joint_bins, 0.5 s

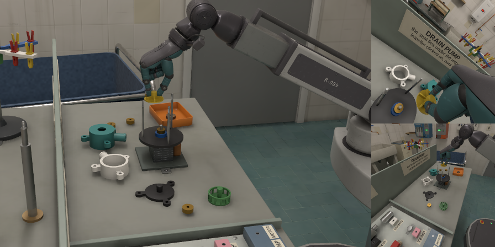R joints -5 116 112 -2 -79 3, 690 67 177, 1 0 -100, 100 3 1, 0, tips 16 38 121, 16 63 122, 7 33 70, -8 28 65, -17 31 57. Torso joints 474. Base. Camera 734 1309 667, -9 -90 -42, -100 8 4

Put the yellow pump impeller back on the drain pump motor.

122 115 108 138 140 114 1 128 128 128 128 128 128 128 128 128 128 128 128 128 128 128 128 128 128 128
